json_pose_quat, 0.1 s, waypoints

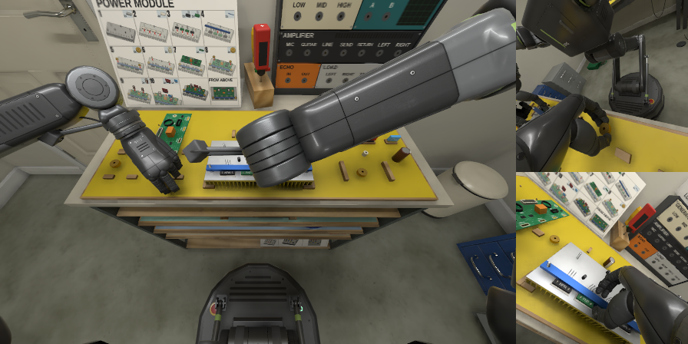R 418 0 62, 2 0 -100, 100 1 2, 22, tips 15 28 124, 24 65 125, 6 66 126, -10 40 65, -22 40 58. L 388 231 28, 0 0 -100, 71 70 0, 17, tips 15 -30 124, 24 -62 125, 7 -63 125, -10 -40 60, -21 -39 54. Base. Head 0 45. Camera 180 2 410, 54 0 -84, 0 -100 0
{"right": {"position": [0.418, 0.000, 0.062], "rotation": [0.008, 0.704, 0.711, 0.007], "gripper": 0.022, "thumb": [0.015, 0.028, 0.124], "index": [0.024, 0.065, 0.125], "middle": [0.006, 0.066, 0.126], "ring": [-0.010, 0.040, 0.065], "little": [-0.022, 0.040, 0.058]}, "left": {"position": [0.388, 0.231, 0.028], "rotation": [0.002, 0.385, 0.923, 0.000], "gripper": 0.017, "thumb": [0.015, -0.030, 0.124], "index": [0.024, -0.062, 0.125], "middle": [0.007, -0.063, 0.125], "ring": [-0.010, -0.040, 0.060], "little": [-0.021, -0.039, 0.054]}, "base": [0.000, 0.000, 0.000], "head": [0.000, 0.785]}

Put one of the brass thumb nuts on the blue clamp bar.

{"right": {"position": [0.419, -0.006, 0.092], "rotation": [0.012, 0.704, 0.710, 0.008], "thumb": [0.015, 0.029, 0.124], "index": [0.024, 0.066, 0.125], "middle": [0.007, 0.066, 0.126], "ring": [-0.010, 0.040, 0.066], "little": [-0.022, 0.040, 0.059]}, "left": {"gripper": 0.002, "thumb": [0.016, -0.039, 0.122], "index": [0.023, -0.056, 0.124], "middle": [0.006, -0.060, 0.124], "ring": [-0.010, -0.041, 0.057], "little": [-0.021, -0.039, 0.053]}, "head": [-0.012, 0.779]}
